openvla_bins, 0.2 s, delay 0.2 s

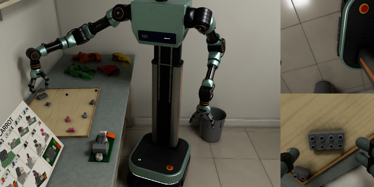R -641 -28 1737, 1 88 48, -58 39 -71, 78, tips 0 -48 145, 12 47 147, -12 47 146. L 406 195 1779, 2 87 49, -93 -17 34, 126, tips 0 75 145, 12 -74 147, -12 -74 147. Base. Camera 1681, -2 -87 -49

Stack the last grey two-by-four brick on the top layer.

128 143 137 128 128 128 158 128 128 128 128 128 128 128 128 128 128 128 128 128 128 128 255 128 128 128 128 128 128 128 128 128 128 128 128
